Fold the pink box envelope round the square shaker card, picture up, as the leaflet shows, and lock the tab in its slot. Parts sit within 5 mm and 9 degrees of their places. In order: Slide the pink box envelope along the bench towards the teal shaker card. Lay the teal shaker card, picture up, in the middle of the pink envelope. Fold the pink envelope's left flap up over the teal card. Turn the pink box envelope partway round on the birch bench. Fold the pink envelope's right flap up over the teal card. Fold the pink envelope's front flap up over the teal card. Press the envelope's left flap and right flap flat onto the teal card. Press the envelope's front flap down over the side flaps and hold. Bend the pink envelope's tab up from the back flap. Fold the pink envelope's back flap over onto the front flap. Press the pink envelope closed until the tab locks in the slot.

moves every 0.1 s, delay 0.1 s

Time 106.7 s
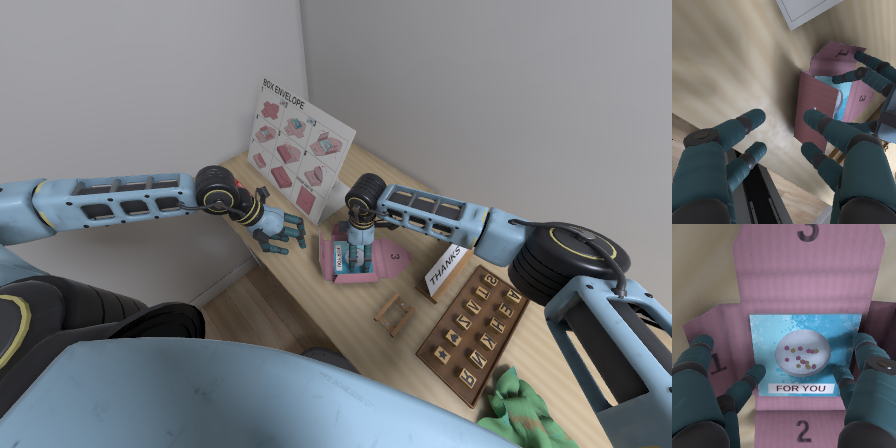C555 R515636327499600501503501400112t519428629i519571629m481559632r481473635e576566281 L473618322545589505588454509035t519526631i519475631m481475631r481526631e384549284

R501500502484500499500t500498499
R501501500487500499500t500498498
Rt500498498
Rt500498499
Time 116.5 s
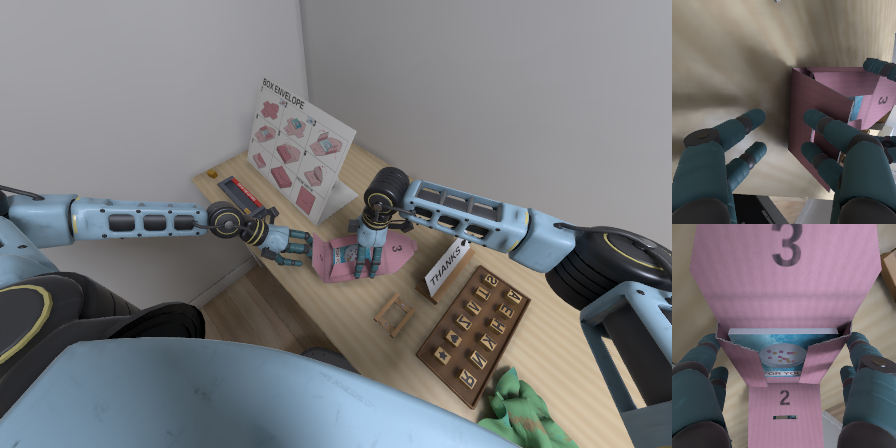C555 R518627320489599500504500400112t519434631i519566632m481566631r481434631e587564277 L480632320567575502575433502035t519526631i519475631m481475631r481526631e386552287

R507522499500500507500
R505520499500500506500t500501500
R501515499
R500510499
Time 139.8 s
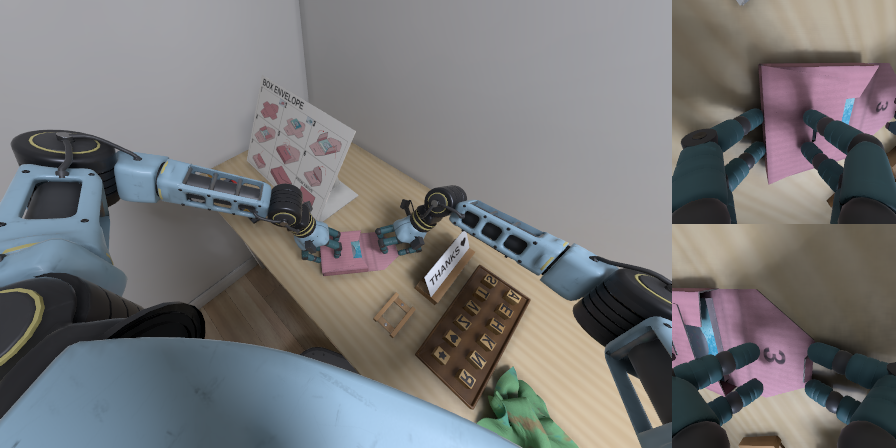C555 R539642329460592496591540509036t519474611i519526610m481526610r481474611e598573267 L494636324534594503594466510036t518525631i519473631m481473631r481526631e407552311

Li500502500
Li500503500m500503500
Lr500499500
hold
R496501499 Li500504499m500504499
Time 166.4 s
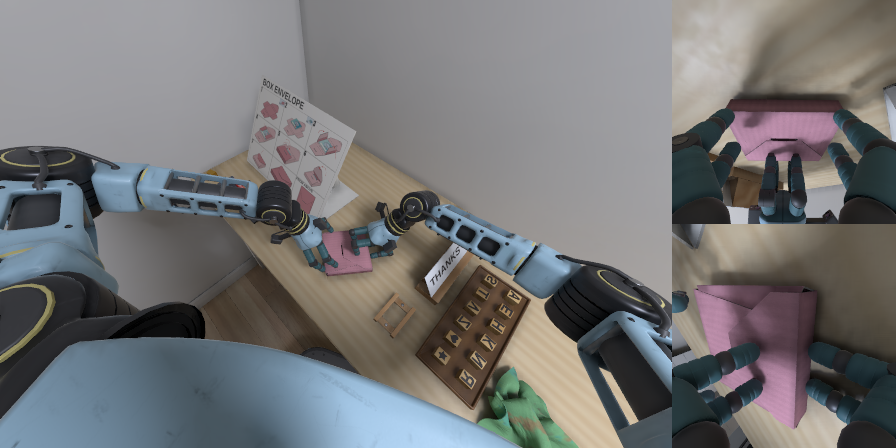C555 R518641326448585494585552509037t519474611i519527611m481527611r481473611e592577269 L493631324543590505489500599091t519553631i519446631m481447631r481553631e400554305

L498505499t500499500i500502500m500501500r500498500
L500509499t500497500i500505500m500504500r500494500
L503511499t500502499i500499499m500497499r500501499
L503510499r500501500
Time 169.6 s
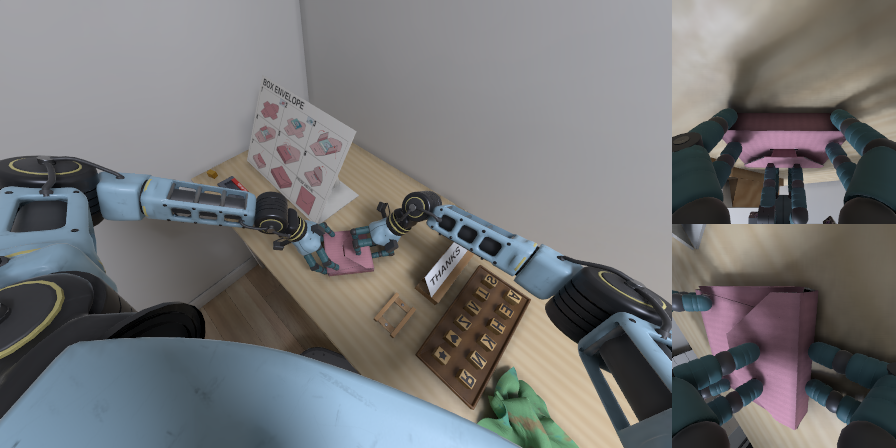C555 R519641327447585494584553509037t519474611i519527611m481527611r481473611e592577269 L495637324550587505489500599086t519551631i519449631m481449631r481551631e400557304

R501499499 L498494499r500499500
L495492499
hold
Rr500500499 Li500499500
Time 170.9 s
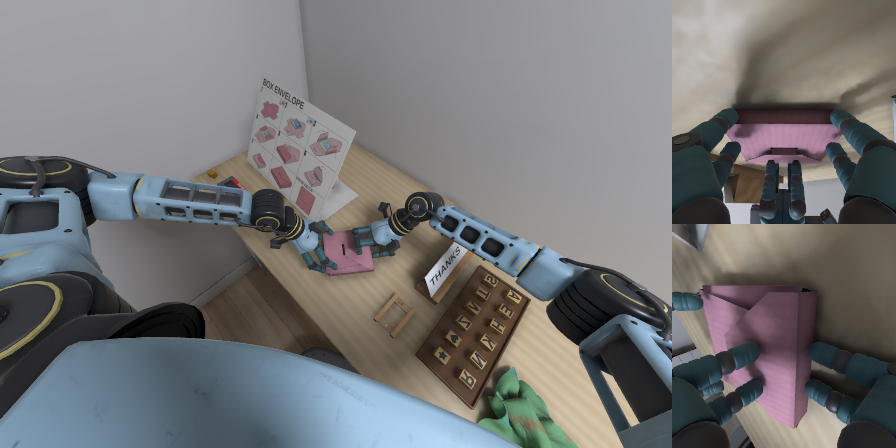C555 R520640327444583494582556509037t519474611i519527611m481526610r481473611e592577268 L493634324550587506489500599085t519551631i519449631m481446631r481553631e398556303

Lr500503500
Lm500498500
Lr500502500
Lm500498500r500502500
Lm500498500r500502500
Lm500498500r500502500
Lm500498500r500502500
Lm500498500r500502500
Lm500498500r500502500
L501499499500500502500m500498500r500503500
L504498499499500507500m500497500
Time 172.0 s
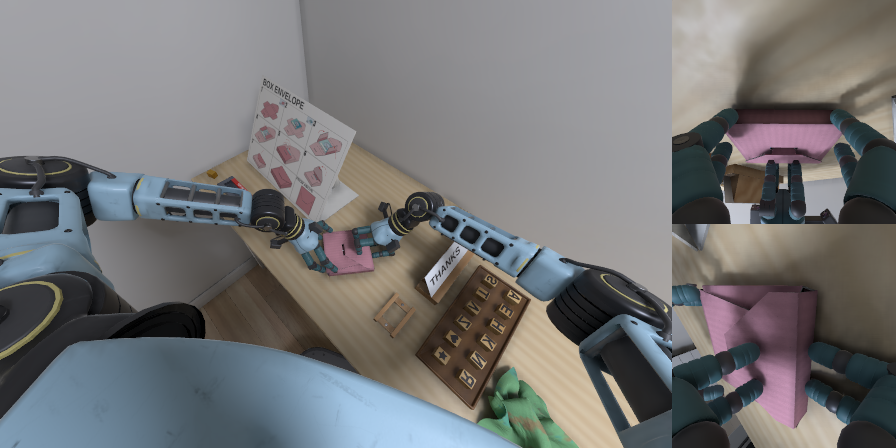C555 R520640327444583494582556509037t519474611i519527611m481526610r481473611e592577268 L493634324549587506489500599085t519551631i519449631m481438631r481561631e398556303

Rr500499500 L505497499499500511500r500503500
L505497499499500514500m500497499r500503499e522496519
L504497499499500515500m500496499r500503499e524493520
L504497499498500515500r500503499e524494519
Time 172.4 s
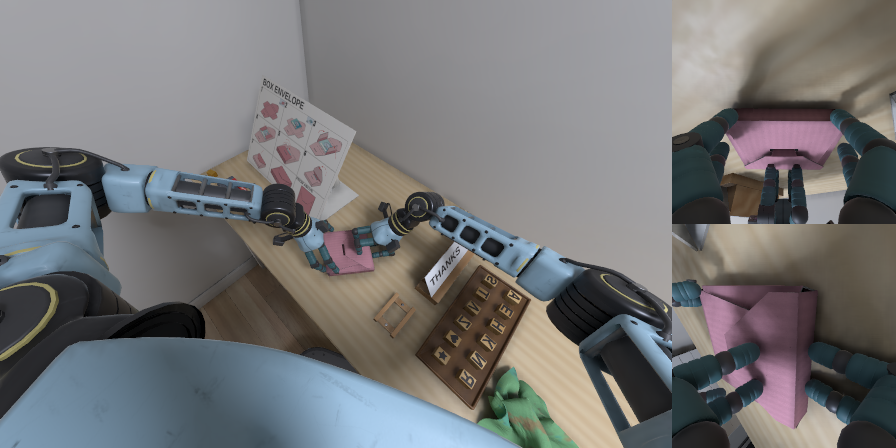C555 R520640327444583494582556509037t519474611i519527611m481526610r481474611e592577268 L494634324538592504489500599085t519551631i519449631m481435630r481564630e402555307

L503496499498500515500
L503496499498500515500m500497499r500502500
Rr500499501 L503496499499500515500r500502500
L503496500499500515500m500497499r500502499
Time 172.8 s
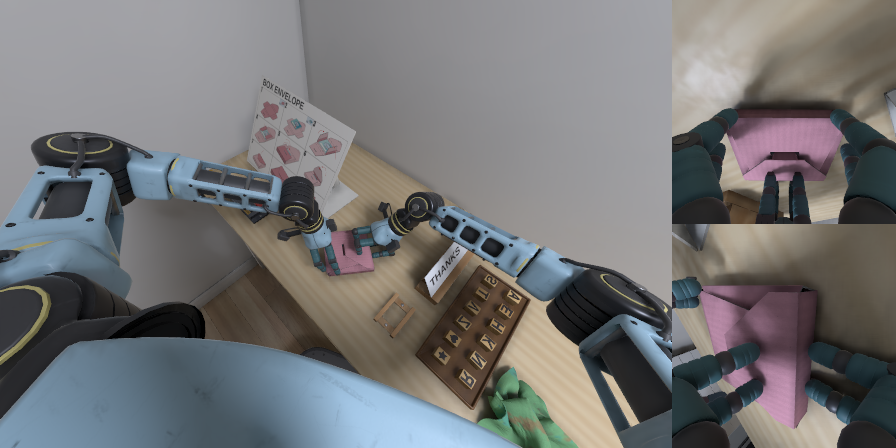C555 R520641327444583494582556509037t519474611i519527611m481526610r481474611e592578268 L495633324522598502489500599085t519551631i519449631m481432629r481567630e410554313

L503496500499500515500r500503499
L503497499498500515500m500498499r500503499
L502497499499500512500m500498499
Lr500502500
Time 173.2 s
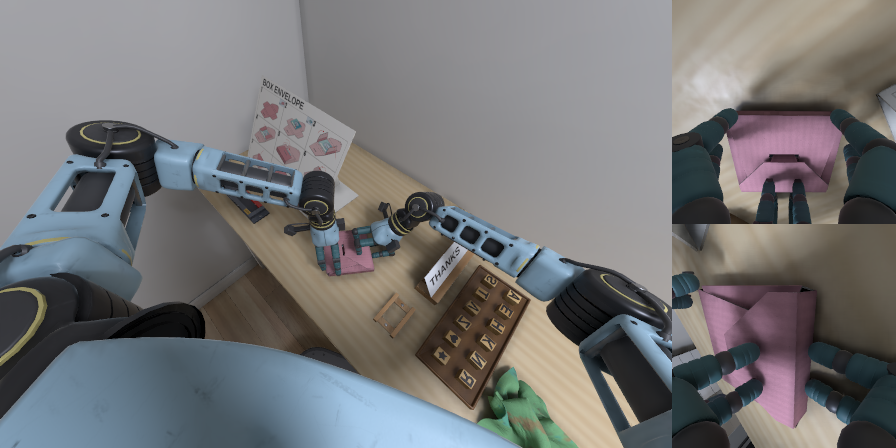C555 R520641326444583494582556509037t519474611i519527611m481526610r481473611e592577268 L495632324505600500489500599085t519551631i519449631m481429628r481570629e419553317

Lr500502500
L500500499500500501500m500499500r500502499
L500500499r500504498
Lm500499500
L500500499m500498500
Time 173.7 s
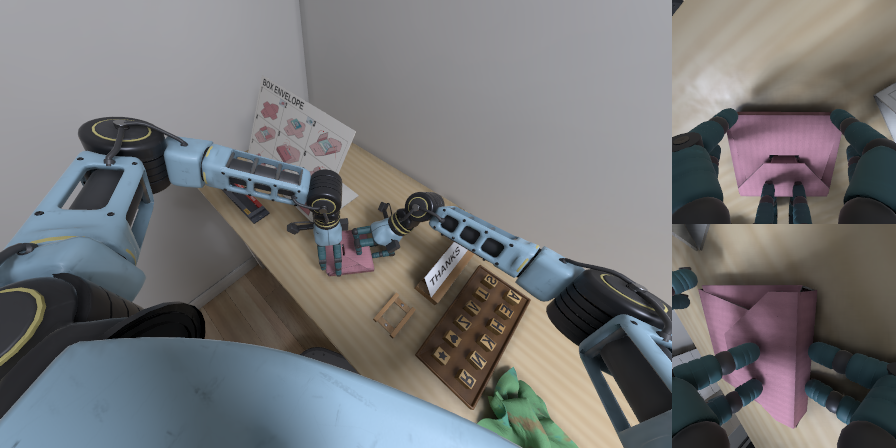C555 R520641326444583494582556509037t519474611i519527611m481526610r481473611e592578268 L495632324500600500489500599085t519551631i519449631m481427628r481574627e423552319

Rr500500499 L499503499500500501500m500498499
R499499499500500501500 L498506499500500502500m500498499
L498511499500500504500
L500515499500500505500
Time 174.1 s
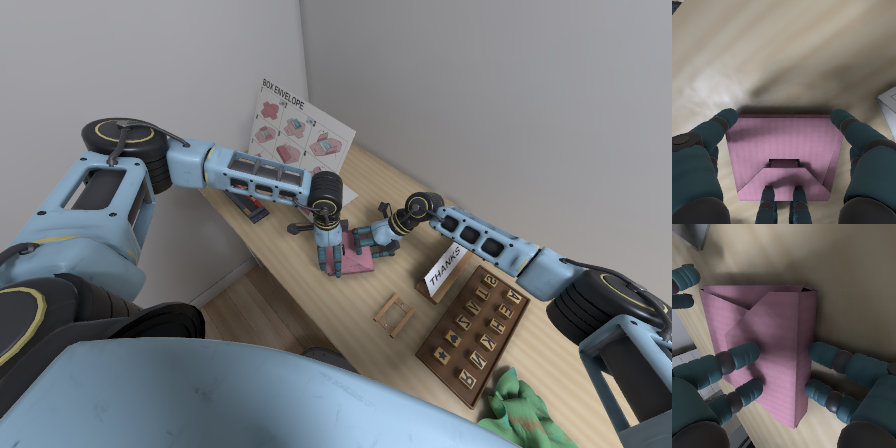C555 R519640326444583494582556509037t519474611i519527611m481526610r481474611e592578268 L495633324499600500489500599085t519551631i519449631m481425627r481575627e423553319

R499500498500500501500 L501514499
Rm500501501 L502511499
Rr500499500 L503506499
L505503499500500500500
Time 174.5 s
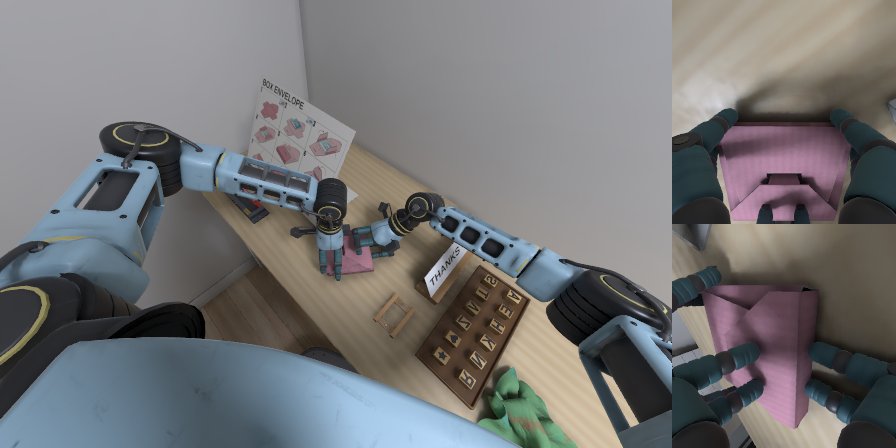C555 R519640326443582494582557509037t519474611i519527611m481526611r481474610e592578268 L495638324495600500489500599085t519551631i519449631m481425627r481575627e427555320

R499500499r500499501 L505501500
L505500500r500499501
Lr500498502
L502500499r500498501
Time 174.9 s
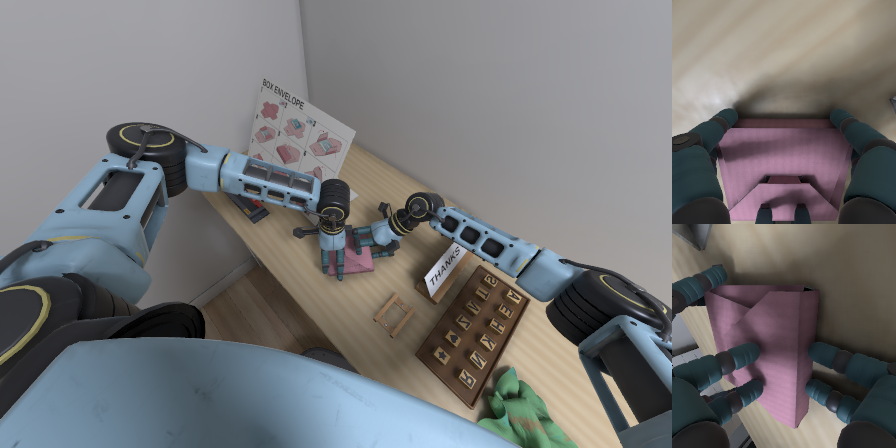C555 R519640326443582494582557509037t519474611i519527611m481527611r481474611e592578268 L496638324495600500489500599086t519551631i519449631m481425627r481576627e428555320

Lr500498501
hold
hold
Lm500505502r500495502
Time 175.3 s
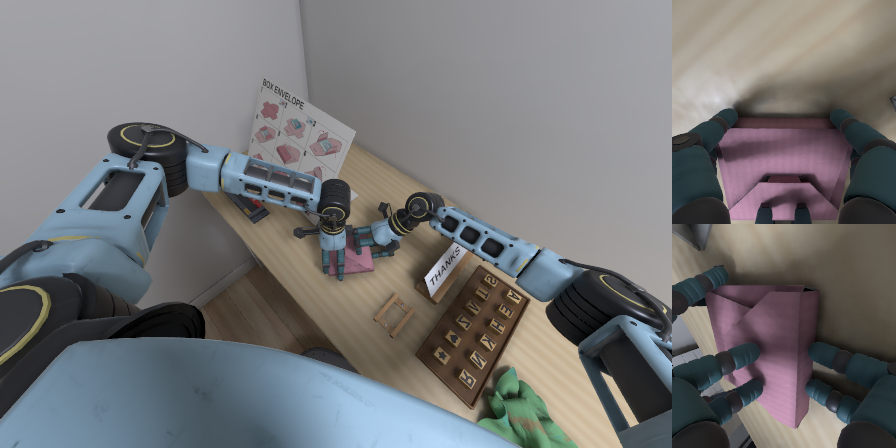C555 R519640326443582494582557509037t519474611i519527611m481527611r481473611e592578268 L497638324495600500489500599086t519551631i519449631m481425627r481576627e429555320

Lr500495503
Lm500506503
Lm500504502r500496502
Lm500503502
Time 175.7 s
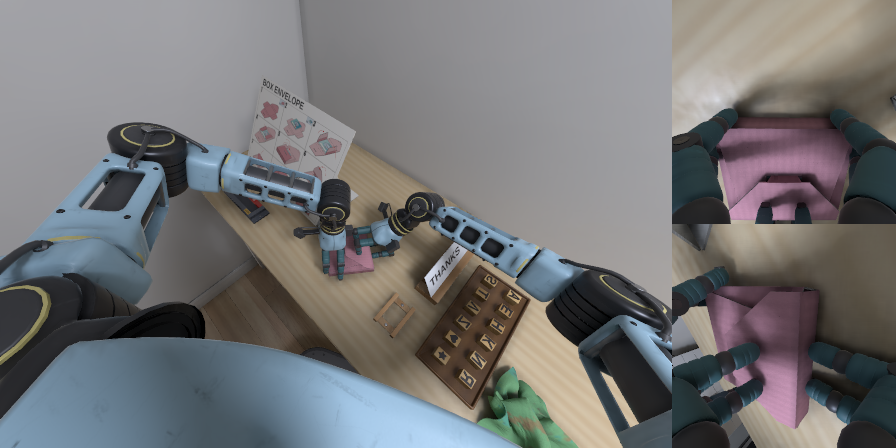C555 R519640326443582494582557509037t519474611i519527611m481527611r481473611e592578268 L497638324495600500489500599086t519551631i519449631m481427628r481575628e428555320

Rr500499501
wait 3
R500500499
R501500499500500499500
R502500499
hold
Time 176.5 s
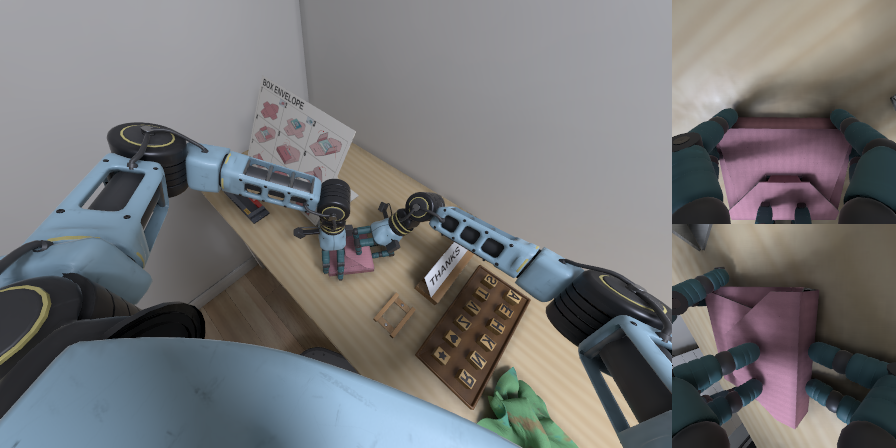C555 R519640326443582494582557509037t519474611i519527611m481527611r481473612e592578268 L497638324495600500489500599086t519551631i519449631m481427628r481574628e428555320

R502500499501500499500
Rr500500499
Rr500501499 Lm500503501
Lm500504501
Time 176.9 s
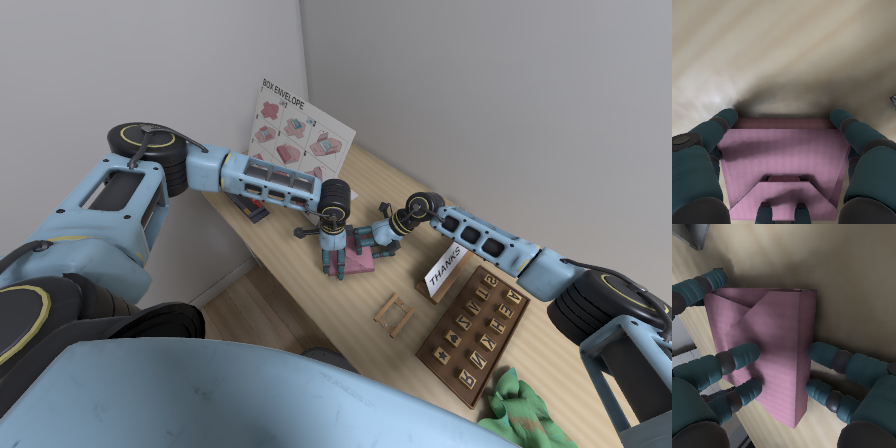C555 R520641326444583494582556509037t519474611i519527611m481527611r481473612e593578268 L497638324495600500489500599086t519551631i519449631m481427628r481573628e429555320

Lm500504502
Lm500506503
Lm500504502
R500500499500500499500 Lm500505502
R501500500500500497500
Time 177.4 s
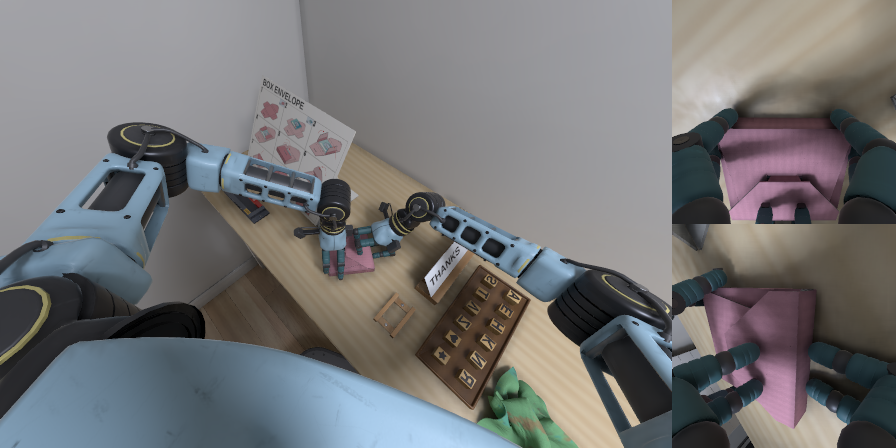C555 R520641326444583494582556510037t519474611i519527611m481527611r481473611e593578268 L497638324495600500489500599085t519551631i519449631m481428629r481573628e429555320

R501501500501500495500
R502501500501500494500
R501501499501500494500
R501501499501500494500
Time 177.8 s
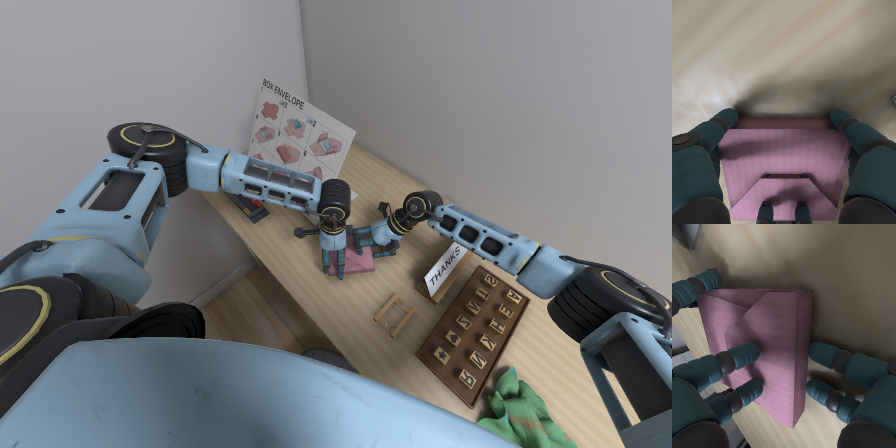C555 R520641327448585495585552510037t519474611i519527611m481527611r481473611e592576269 L497638324495600500489500599085t519551631i519449631m481429629r481573628e429555320

R501502499501500494500
R501501499501500494500
R501501499501500495500
hold
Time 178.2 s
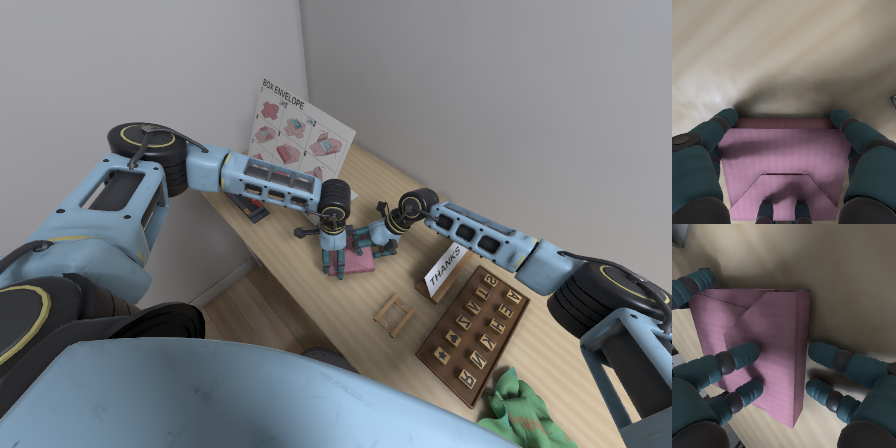C555 R521641327455589496589545510037t519474611i519527611m481527611r481474611e592575270 L497638324495600500489500599085t519551631i519449631m481429629r481573628e429555320

R501502499
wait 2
R502498499
R504493499
R507485500500500499500
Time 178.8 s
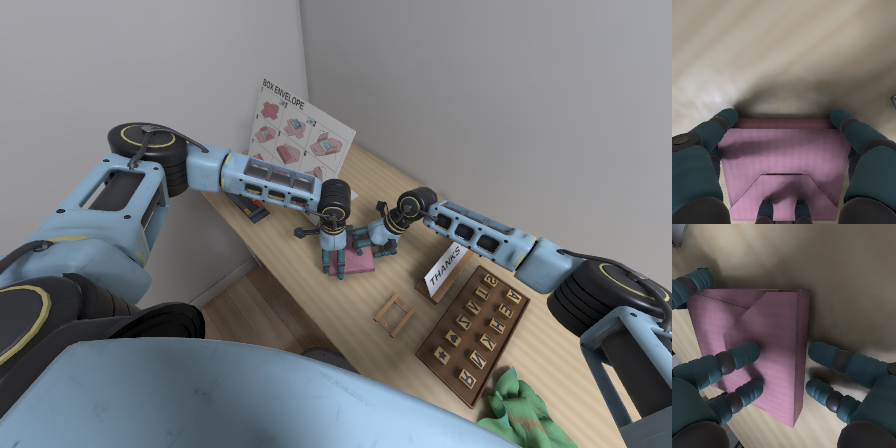C555 R521641327456590496589544510037t519474611i519527611m481527611r481474611e591574271 L497638324495600500489500599085t519551631i519449631m481429629r481573628e429555320

R509479500
R507483500500500498500
hold
hold
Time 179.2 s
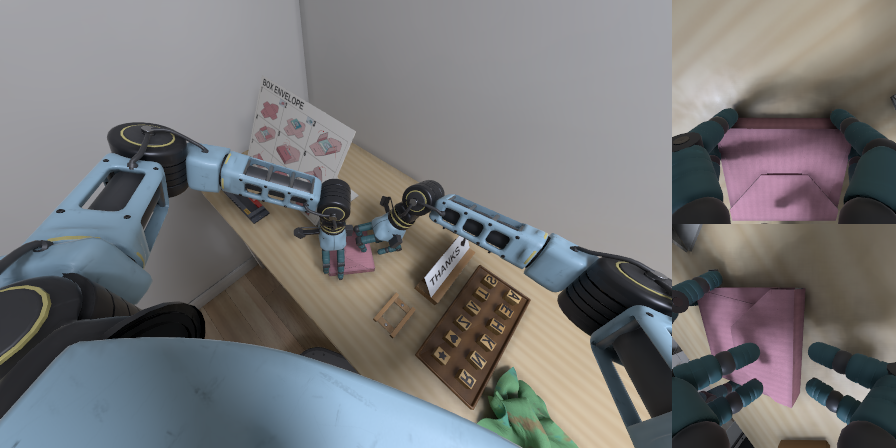C555 R523636327458590496590543510037t519474611i519527611m481527611r481474611e594572270 L497638324495600500489500599085t519551631i519449631m481429629r481573628e428555320

hold
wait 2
Lm500495497r500505497
Lm500493496r500507496
hold
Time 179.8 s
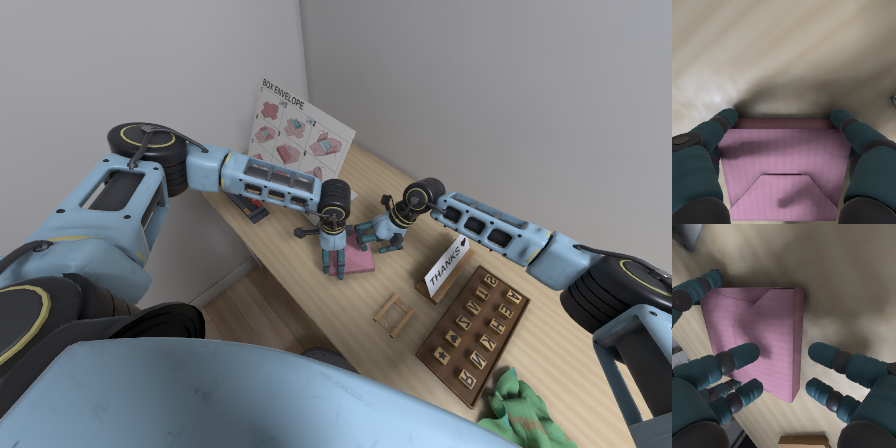C555 R524635327458591496590542510037t519474611i519527611m481527611r481474611e594571270 L497638324495600500489500599085t519551631i519449631m481427628r481575627e429555320

Lm500496498r500503498
Lr500499500
hold
Lm500501500r500499501
Lr500499501
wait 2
R505489499500500499500t500488510i500513512m500513511r500487512 L498497499500500499500m500501501
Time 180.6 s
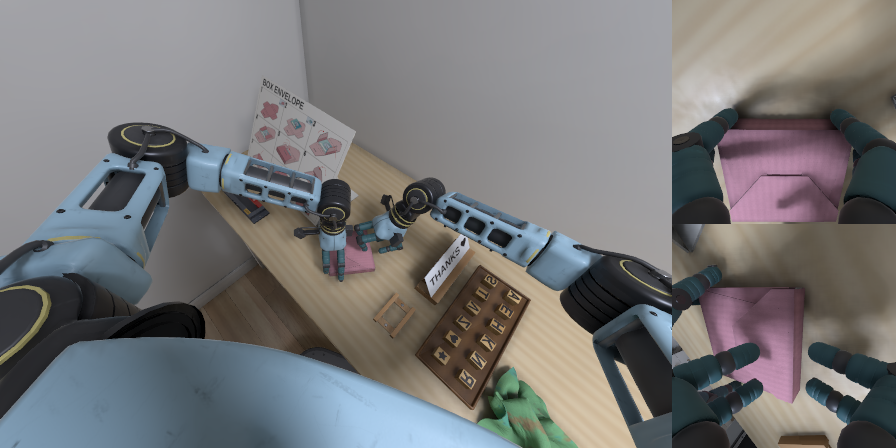C555 R524635327458591496590542510037t519474611i519527611m481527611r481474611e594571270 L497638324495600500489500599085t519551631i519449631m481423625r481578626e429555320

R510478500501500496500t500485519i500514518m500513518r500486518 L495493499500500498500
R514467500501500494500i500511515m500511515 L493484498501500494500r500501500
R515463500501500492500t500495508i500508509m500507509r500492509 L491473498501500491500e473487492
R515463500501500492500t500497503 L488463497502500488500m500499500e463481487
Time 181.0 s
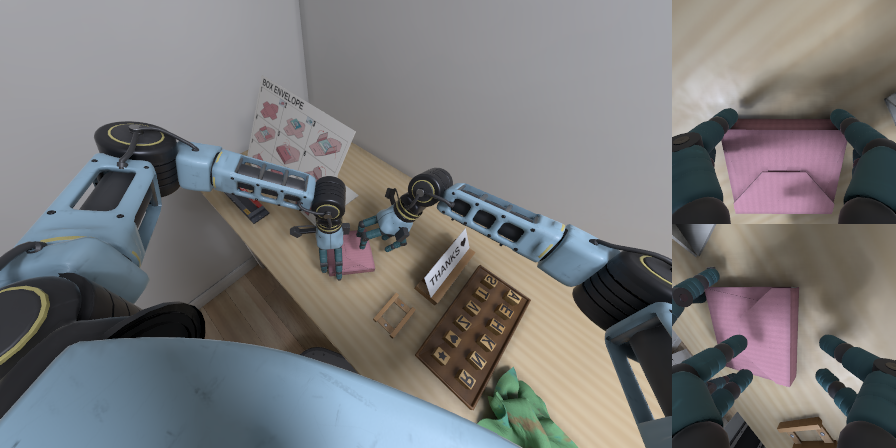C555 R527628327462593496592538510065t519459628i519540627m481540627r481460627e596568270 L495635323499600500489500599085t519551631i519449631m481424626r481578626e425554319

R514467500501499491500t500498501 L486456497501500487500e457481482
R511474500500499492500 L483453497501500486500r500501499
R507482500500500493500 L482455497501500486500m500499500
R504490500 L484463497501500488500
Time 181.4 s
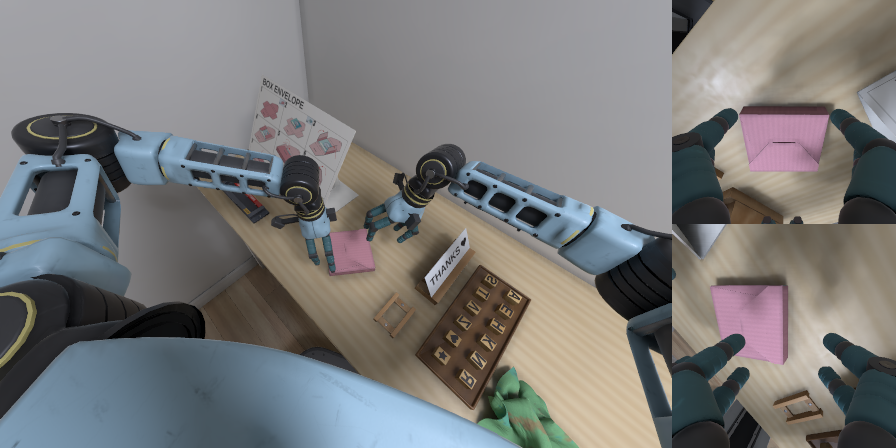C555 R532617328472596497595529511071t519457630i519544630m481543630r481456630e598561271 L491620323515599502489500599085t519551631i519449631m481422626r481579625e411548314

L488472497501500490500r500499500
L493483499
L497492499500500497500
Lm500500499
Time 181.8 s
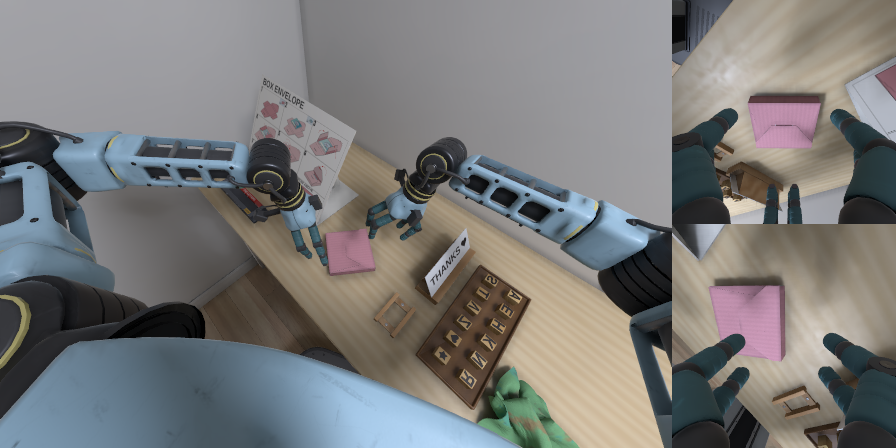C555 R533615328474597497596526511071t519457630i519544630m481543630r481456630e598559272 L487611323525597503489500599085t519551631i519449631m481422626r481578625e400546305

hold
Lm500501500
Lm500500501
Lm500500501
hold
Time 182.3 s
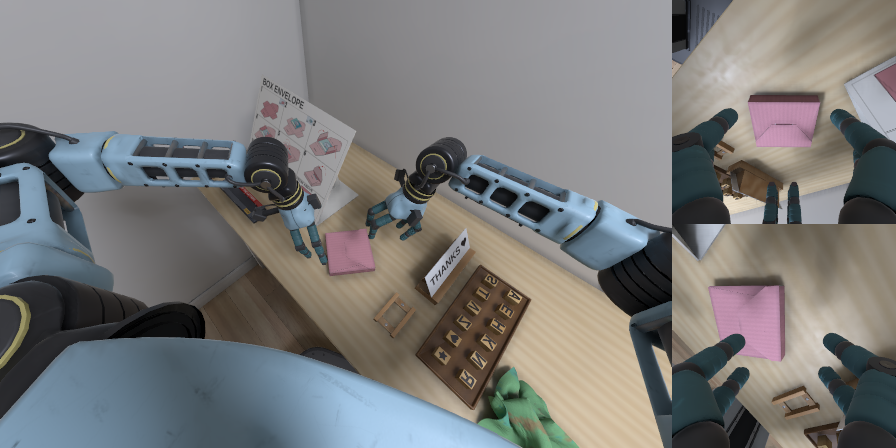C555 R532615328474597497596526511071t519457630i519544630m481543630r481456630e598559272 L487611323526597503489500599085t519551631i519449631m481422625r481578625e399546305

Lm500499499
Lm500498498
Lm500498499
Lm500501500
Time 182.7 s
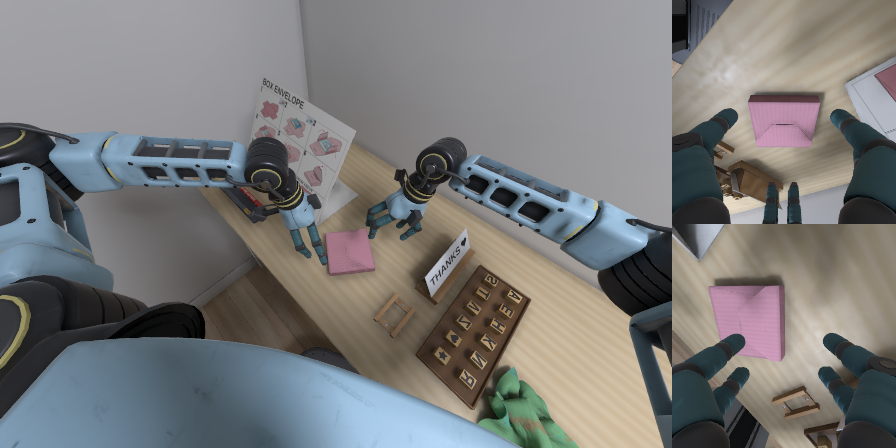C555 R533615328474597497596526511071t519457630i519544630m481543630r481456630e598559272 L487611323526597503489500599085t519551631i519449631m481421625r481578625e399546305

hold
Lm500501500
hold
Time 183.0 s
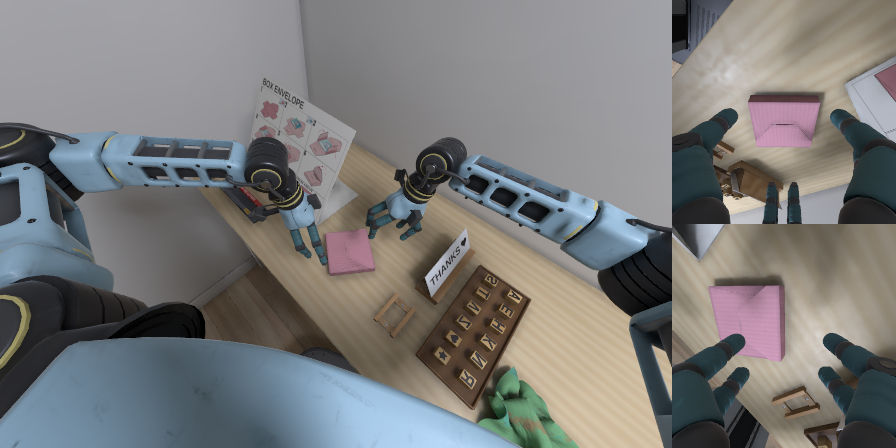C555 R533615328474597497596526511071t519457630i519544630m481543630r481456630e598559272 L487611323526597503489500599085t519551631i519449631m481422625r481578625e399546305

hold
hold
Lm500501500
hold
hold
Lm500500501
Lm500501501
Lm500500501
hold
Lm500499500
hold
Lm500499499
Lm500498499
Lm500499499
hold
Lm500499499
Lm500501500
done
